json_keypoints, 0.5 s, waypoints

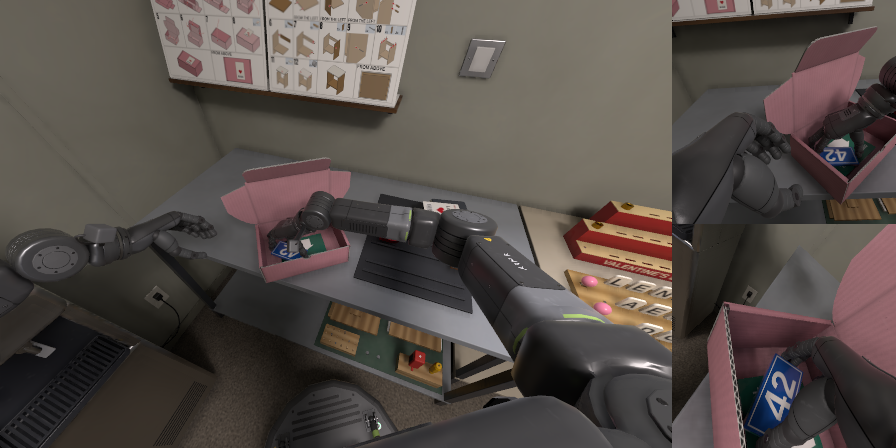R 520 36 824, 0 1 -100, 56 83 1, 96, tips 13 -9 124, 25 102 125, 6 102 125, -10 43 56, -22 42 51. L 467 209 971, 0 -59 -81, -96 24 -17, 41, tips 15 -19 124, 21 -75 125, 4 -75 125, -13 -75 121, -28 -77 109. Base. Head -12 44. Camera 93 -15 1381, 67 -15 -73, -21 -98 1
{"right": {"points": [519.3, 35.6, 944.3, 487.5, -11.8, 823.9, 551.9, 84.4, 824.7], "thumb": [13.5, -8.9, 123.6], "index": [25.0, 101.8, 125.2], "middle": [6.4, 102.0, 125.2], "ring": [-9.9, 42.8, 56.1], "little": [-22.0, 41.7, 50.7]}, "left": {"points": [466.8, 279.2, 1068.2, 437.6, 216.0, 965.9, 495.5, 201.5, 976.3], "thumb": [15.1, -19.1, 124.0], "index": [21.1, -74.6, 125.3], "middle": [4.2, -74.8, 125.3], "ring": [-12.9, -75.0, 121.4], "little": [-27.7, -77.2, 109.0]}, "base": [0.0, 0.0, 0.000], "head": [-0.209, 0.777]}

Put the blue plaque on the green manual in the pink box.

{"right": {"points": [518.9, 34.8, 944.2, 486.9, -12.8, 823.8, 551.4, 83.6, 824.5], "thumb": [14.0, -10.0, 123.4], "index": [24.9, 103.1, 125.1], "middle": [6.1, 103.2, 124.8], "ring": [-10.1, 42.6, 56.0], "little": [-21.6, 41.8, 50.9]}, "left": {"points": [466.7, 279.0, 1068.3, 437.6, 215.9, 965.9, 495.7, 201.3, 976.4], "thumb": [15.2, -19.1, 124.0], "middle": [4.2, -74.7, 125.3], "ring": [-12.5, -75.5, 121.4], "little": [-27.7, -77.1, 109.0]}}
